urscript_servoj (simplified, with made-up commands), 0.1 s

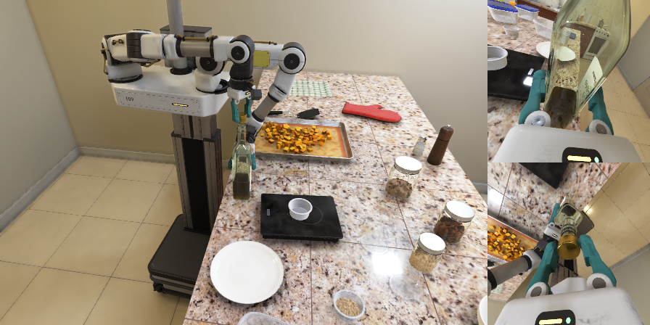R joints -42 74 79 49 109 -92 -148, 260 339 320, 0 0 -100, 85 -52 -1, 31. L joints 97 80 3 134 -81 -83 146, 249 338 128, 98 16 -14, 16 -99 1, 63. Torso joints 888. Camera 1094 560 753, -79 -20 -58, -25 97 0
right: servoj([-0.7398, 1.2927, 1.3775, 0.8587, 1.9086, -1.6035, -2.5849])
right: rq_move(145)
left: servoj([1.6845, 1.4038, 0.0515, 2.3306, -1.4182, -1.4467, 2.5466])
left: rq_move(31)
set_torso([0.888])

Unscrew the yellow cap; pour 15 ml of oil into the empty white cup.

right: servoj([-0.7448, 1.2938, 1.3766, 0.8481, 1.9080, -1.6057, -2.5897])
right: rq_move(255)
left: servoj([1.6841, 1.4066, 0.0507, 2.3282, -1.4153, -1.4444, 2.5419])
left: rq_move(66)
